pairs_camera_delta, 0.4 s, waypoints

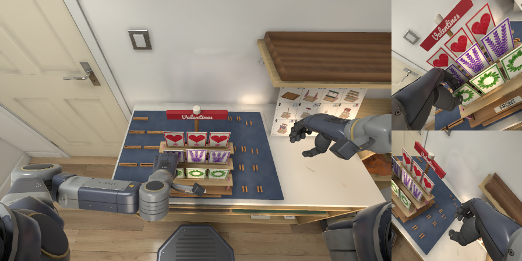R 291 41 463, 0 58 81, -29 -78 56, 32, tips 15 23 124, 21 70 126, 4 70 125, -12 71 122, -27 73 109. L -82 145 614, -3 44 90, -2 90 -44, 13, tips 15 -33 124, 23 -61 125, 6 -61 125, -10 -41 63, -21 -39 58. Base. Head 0 54. Camera 766, 0 -58 -81

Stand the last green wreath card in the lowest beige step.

R: position x=+0 y=+0 z=+0 grip=+1 thumb thumb_x=+0 thumb_y=+1 thumb_z=+0 middle middle_x=+0 middle_y=+0 middle_z=+0 little little_x=+0 little_y=+0 little_z=+0 | L: position x=+0 y=-2 z=-3 grip=-1 thumb thumb_x=+0 thumb_y=+0 thumb_z=+0 index index_x=+0 index_y=+1 index_z=+0 middle middle_x=+0 middle_y=+0 middle_z=+0 ring ring_x=+0 ring_y=+0 ring_z=+2 little little_x=+0 little_y=+0 little_z=+1
